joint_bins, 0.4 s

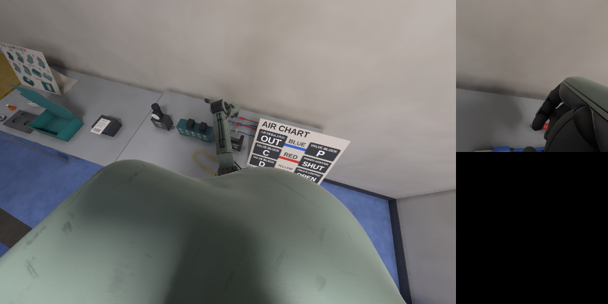R joints -42 23 80 -24 -72 58, 609 404 929, 4 20 -98, 98 -18 0, 14, tips 22 33 129, 23 79 130, 8 52 89, -13 48 80. Torso joints 755. Base. Camera 81 35 1714, 36 25 -90, 57 -82 0

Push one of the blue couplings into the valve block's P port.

125 133 101 123 147 140 32 128 128 128 128 128 128 128 128 128 128 128 128 128 128 128 128
